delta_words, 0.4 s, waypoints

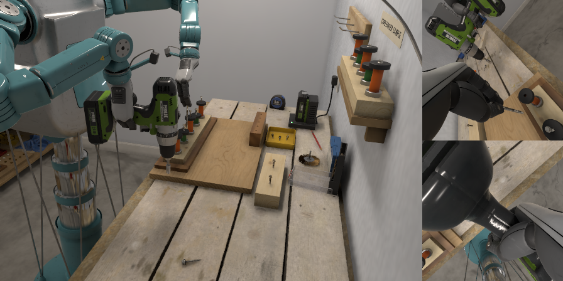R -190 391 922, 9 68 73, -9 74 -67, 0, tips 20 57 110, 21 45 88, 5 37 79. L -66 424 1143, 14 99 -4, 15 2 99, 0, tips 16 -40 124, 21 -49 125, 4 -52 126. Base. Camera 648, 1 44 90, 100 -3 0

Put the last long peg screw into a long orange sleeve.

R left 1 up 4 near 1 tipnear 1 tipright 1t509529474i499491490m501498490 L left 34 up 4 near 29 cw 5 open 1t500499500i500500500m500501500 B500500500
